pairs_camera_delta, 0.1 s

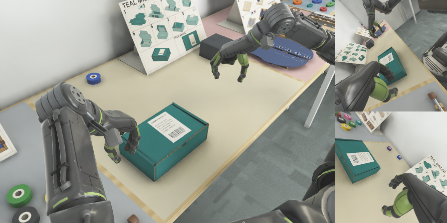R 193 -112 911, -1 76 64, -95 -22 24, 57, tips 15 11 125, 23 82 125, 7 83 125, -10 40 66, -21 39 60. L -103 96 667, -1 77 64, -63 49 -60, 23, tips 16 -28 124, 24 -66 125, 6 -66 125, -10 -41 66, -21 -39 59. Base. Camera 669, 2 -76 -65

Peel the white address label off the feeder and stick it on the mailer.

done
